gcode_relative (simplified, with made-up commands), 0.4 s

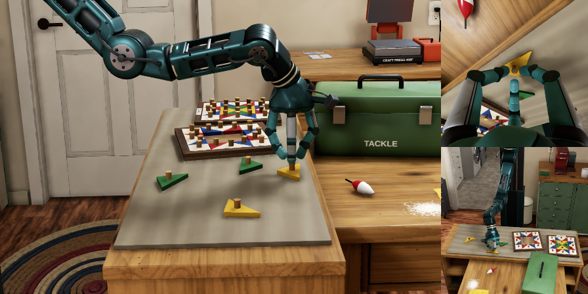R 631 -60 954, 0 0 -100, -90 -43 0, 22, tips 0 -19 152, 17 10 152, -16 9 152. Base. Camera 524 -1511 1407, -3 96 -29, 100 2 -3

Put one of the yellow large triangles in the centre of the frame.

G91 G1 X0.1 Y-0.1 Z-15.7 A0.0 B0.0 C0.0 S10.4
M100 (thumb) 0.0 6.9 0.1
M100 (index) -4.8 -2.7 0.1
M100 (middle) 5.2 -3.0 0.1
